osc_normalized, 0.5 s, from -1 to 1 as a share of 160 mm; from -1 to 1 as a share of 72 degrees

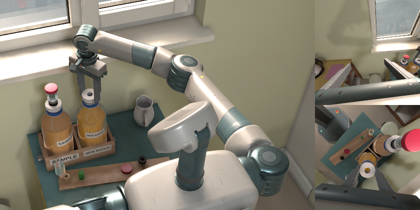R 709 78 282, 0 0 -100, 80 60 0, 55. L 478 518 625, 79 16 -59, 15 -99 -5, 128. Base. Camera -583 375 1598, 64 -28 -72, -36 -93 5

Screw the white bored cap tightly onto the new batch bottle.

[-0.002, 0.001, -0.004, 0.000, 0.000, -0.390, 0.30, 0.000, 0.000, 0.000, 0.000, 0.000, 0.000, -1.00, 0.000, 0.000, 0.000]
